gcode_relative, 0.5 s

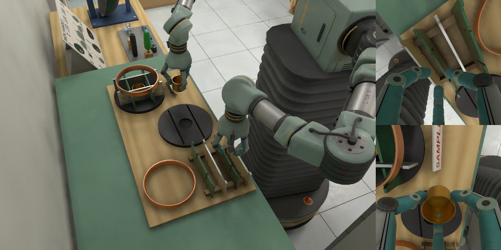R 533 -85 122, 0 -1 -100, -95 31 -1, 46, tips 0 -31 146, 27 16 146, -26 15 146. L 428 255 127, -1 0 -100, 99 17 -1, 31, tips 0 23 147, 20 -11 147, -20 -11 147. Base. Camera 659 772 873, -12 -64 -76, -98 18 1

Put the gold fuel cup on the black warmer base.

T1 G91 G1 X-2.5 Y101.5 Z-36.9 A0.0 B0.0 C0.0 S31.0
T2 G91 G1 X-0.6 Y0.2 Z-10.3 A0.0 B0.0 C0.0 S31.0
